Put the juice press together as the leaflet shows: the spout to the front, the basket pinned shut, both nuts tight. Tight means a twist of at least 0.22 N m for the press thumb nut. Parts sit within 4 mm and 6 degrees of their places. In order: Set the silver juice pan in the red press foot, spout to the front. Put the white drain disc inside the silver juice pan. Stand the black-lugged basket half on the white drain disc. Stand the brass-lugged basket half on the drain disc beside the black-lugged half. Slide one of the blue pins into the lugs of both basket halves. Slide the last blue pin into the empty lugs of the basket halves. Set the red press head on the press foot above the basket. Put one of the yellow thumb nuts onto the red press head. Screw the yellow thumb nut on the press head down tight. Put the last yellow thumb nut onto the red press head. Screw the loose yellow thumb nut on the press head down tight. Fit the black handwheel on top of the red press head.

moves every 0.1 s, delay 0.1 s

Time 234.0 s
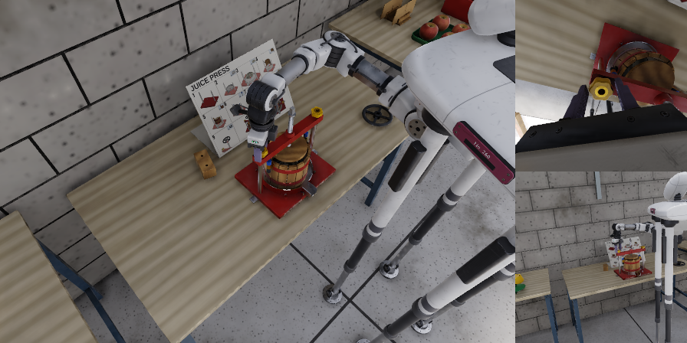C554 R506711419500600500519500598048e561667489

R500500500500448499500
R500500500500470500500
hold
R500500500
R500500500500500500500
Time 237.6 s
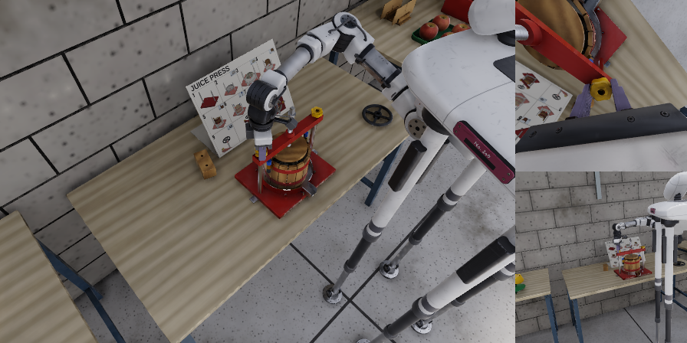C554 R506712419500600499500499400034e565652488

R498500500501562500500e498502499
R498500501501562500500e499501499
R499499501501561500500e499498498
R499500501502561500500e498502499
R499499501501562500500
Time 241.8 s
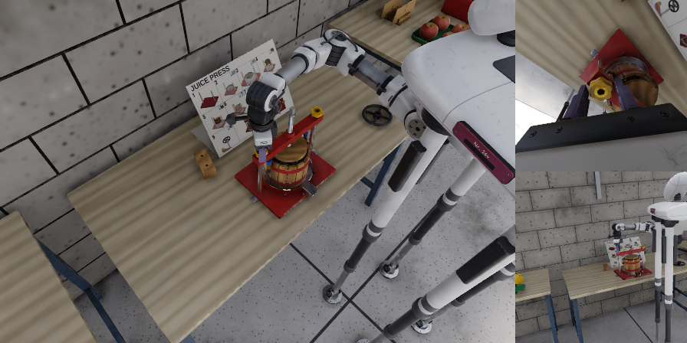C554 R506711419500600500477500597048e561666489

R500500500500496500500
hold
R500500500500500500460
R500500500500500500460
R500500500500500500460
hold
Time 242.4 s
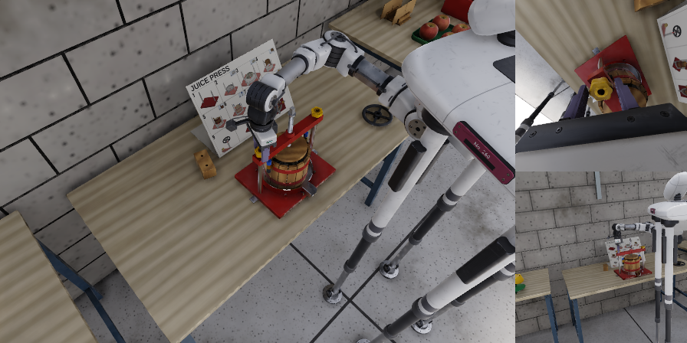C554 R506712419500600500460500592048e561667489

hold
R500500500500500500490
R500500500500502500490
R500500500500520500490
R500500500500543500500
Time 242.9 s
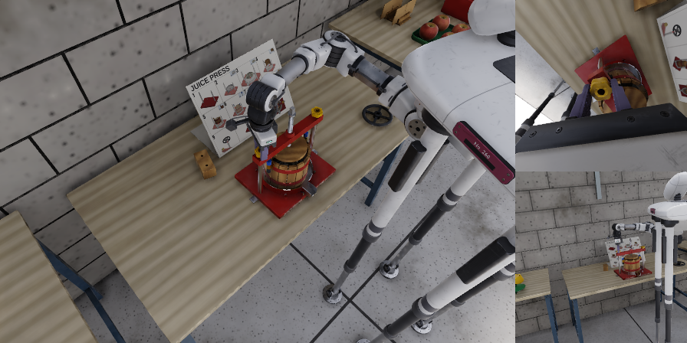C554 R506712419500600500463500593034e561667489

R500500500500558501500
R500500500500561501500
R500500500501561501500
R500500500501562501500
R500500500501562501500
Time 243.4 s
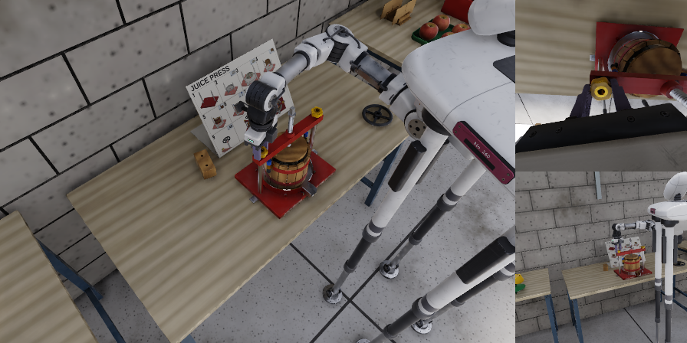C554 R506712419500600499559500581034e563662489

R500500500501562501500
R500500500501562501500
R499500500501562501500
R499500500501561500500
R499500500501561500500e501491497
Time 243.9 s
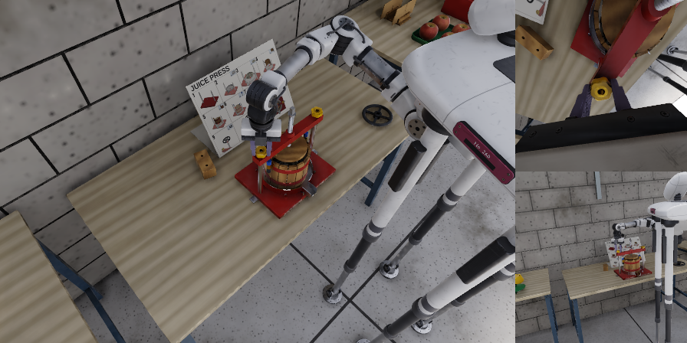C554 R506712419500600499599500484034e565655488

R499500500502562500500e499496498
R499500500502562500500
R499500500501562500500e498501499
R499500500501562500500
R499500500501562501500e500497498
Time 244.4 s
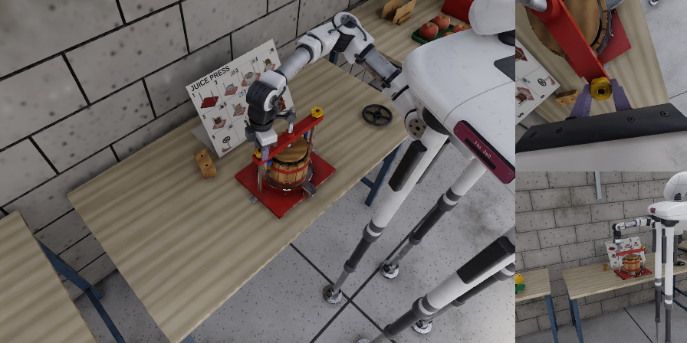C554 R506712419500600499532499405034e565652488

R499500500501562501500e499502499
R499500500501562500500
R499500500501562500500e498500498
R499500501502562500500e498500499
R499500501502561500500
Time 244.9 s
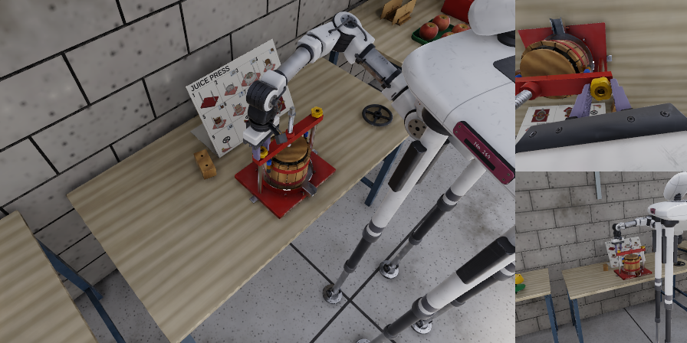C554 R506712419500600499430499428034e565651488

R499500501502561500500e498501499
R499500501501560500500
R499500501501543500500
hold
R499500501501504500500
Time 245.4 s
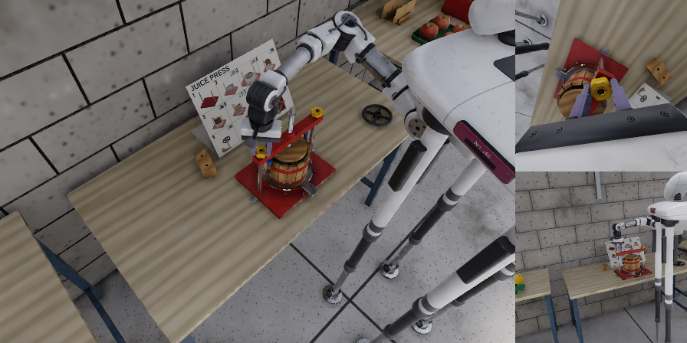C554 R506712419500600499401500511034e565651488

hold
R499500501501500500514
hold
hold
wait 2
R500500500
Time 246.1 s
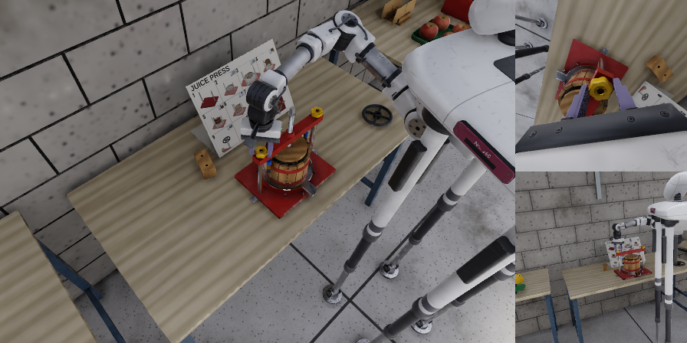C554 R506712419500600499401500512048e566650487

R501500500501498500500
R501500500500480499500e498509502
R500500500500457499500
R499500500500443499500
R500500500500439500500
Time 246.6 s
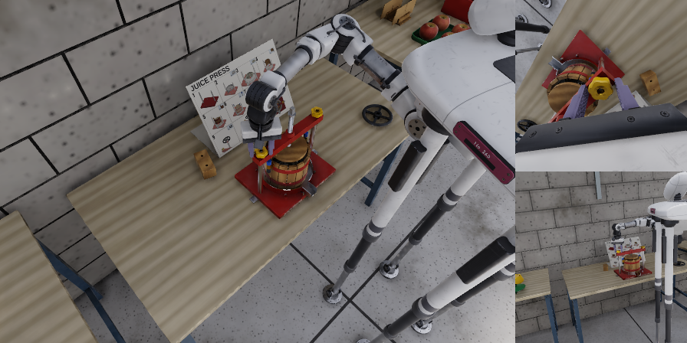C554 R506712419500600500404500473048e565653488

R500500500500438500500
R500500500499438499500
R500500500500438499500e496517502
R500501500500439500500
R501501499500439500500
